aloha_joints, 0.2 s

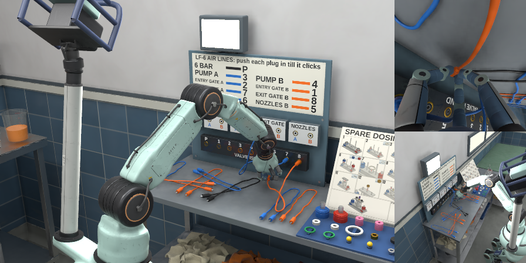R joints 4 37 83 41 31 -157, 661 30 895, 43 29 -85, -52 86 3, 4, tips 0 -22 145, 2 1 146, -7 0 149. Torso joints 230. Base. Camera -728 -995 1677, 67 67 -32, 70 -71 -3
[0.076, 0.646, 1.450, 0.709, 0.538, -2.735, 0.03, 0.000, -0.022, 0.145, 0.002, 0.001, 0.146, -0.007, 0.000, 0.149, 0.230, 0.000, 0.000, 0.000]

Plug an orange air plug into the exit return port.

[0.092, 0.529, 1.610, 0.562, 0.469, -2.508, 0.22, 0.000, 0.002, 0.132, -0.029, -0.017, 0.115, 0.032, -0.019, 0.113, 0.230, 0.000, 0.000, 0.000]
